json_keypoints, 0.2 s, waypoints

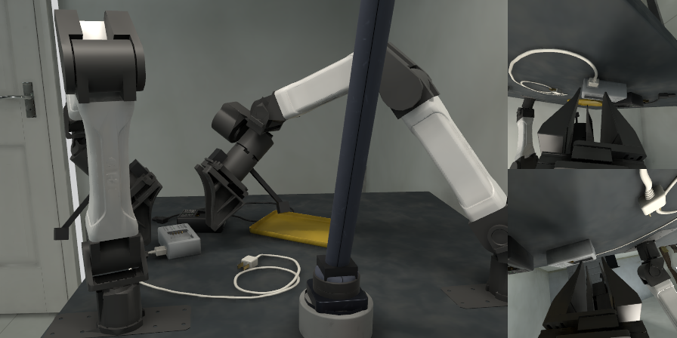R 299 157 60, -25 69 -68, -96 -27 8, 31. L 274 291 51, 19 -62 -76, 97 26 4, 39. Camera -570 170 363, 97 -10 -22, -11 -99 -2
{"right": {"points": [328.6, 74.9, 142.2, 323.5, 164.4, 58.4, 274.4, 150.5, 62.2]}, "left": {"points": [251.1, 365.1, 143.0, 302.8, 298.9, 52.3, 245.9, 283.6, 50.2]}}

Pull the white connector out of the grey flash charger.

{"right": {"points": [328.7, 77.2, 142.6, 324.4, 167.6, 59.7, 275.2, 153.9, 63.1]}, "left": {"points": [252.9, 364.3, 140.1, 304.6, 298.5, 49.2, 247.8, 282.6, 47.5]}}
